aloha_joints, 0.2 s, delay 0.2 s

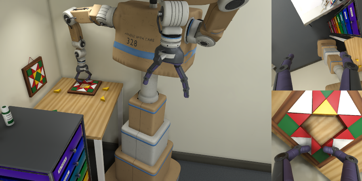R joints -44 86 -59 90 12 -3 110, -45 -584 24, -1 0 -100, 92 -38 -1, 30, tips 0 -24 130, 0 23 131. L joints 137 22 -123 85 -84 44 -127, 409 257 480, 0 0 -100, 0 -100 0, 126, tips 0 75 146, 0 -74 147. Torso joints 655. Base. Camera 983 475 840, -74 -42 -53, -51 86 3
[2.397, 0.379, -2.139, 1.485, -1.464, 0.764, -2.219, 1.00, 0.000, 0.075, 0.146, 0.000, -0.074, 0.147, -0.763, 1.497, -1.026, 1.562, 0.217, -0.044, 1.915, 0.24, 0.000, -0.024, 0.130, 0.000, 0.023, 0.131, 0.655, 0.000, 0.000, 0.000]

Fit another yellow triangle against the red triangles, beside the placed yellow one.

[2.397, 0.379, -2.140, 1.484, -1.463, 0.764, -2.220, 1.00, 0.000, 0.075, 0.146, 0.000, -0.074, 0.147, -0.795, 1.562, -1.048, 1.621, 0.278, -0.053, 1.918, 0.24, 0.000, -0.025, 0.130, 0.000, 0.023, 0.131, 0.655, 0.000, 0.000, 0.000]
